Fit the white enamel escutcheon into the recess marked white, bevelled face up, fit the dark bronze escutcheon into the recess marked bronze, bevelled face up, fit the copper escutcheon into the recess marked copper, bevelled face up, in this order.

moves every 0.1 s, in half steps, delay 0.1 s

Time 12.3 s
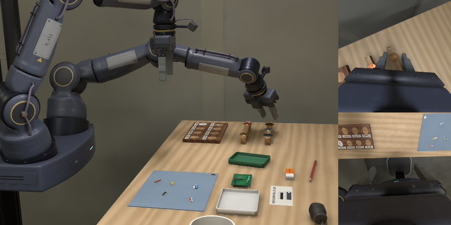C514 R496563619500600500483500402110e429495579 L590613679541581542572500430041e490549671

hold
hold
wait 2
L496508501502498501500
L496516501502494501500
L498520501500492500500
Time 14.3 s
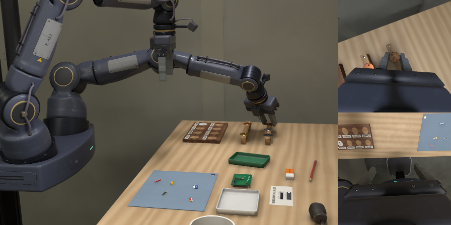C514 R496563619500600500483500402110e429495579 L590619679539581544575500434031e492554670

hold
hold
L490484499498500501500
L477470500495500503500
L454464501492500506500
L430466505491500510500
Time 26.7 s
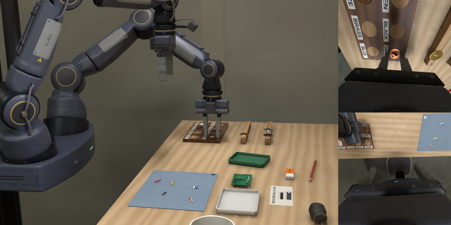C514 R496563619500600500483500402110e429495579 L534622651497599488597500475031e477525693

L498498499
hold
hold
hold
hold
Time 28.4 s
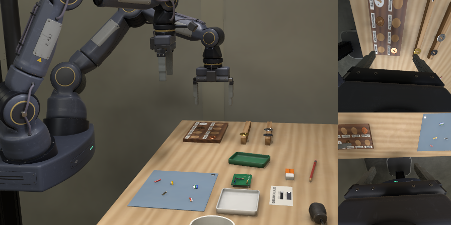C514 R496563619500600500483500402110e429495579 L537593662500600499597499475110e467513694

L500488508
hold
hold
hold
hold
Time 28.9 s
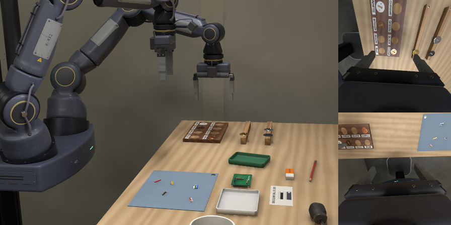C514 R496563619500600500483500402110e429495579 L537592664500600500597500475110e467513693

hold
hold
hold
hold
hold
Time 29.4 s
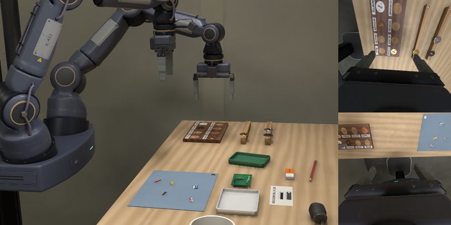C514 R496563619500600500483500402110e429495579 L537592664500600500597500475110e467513693

done
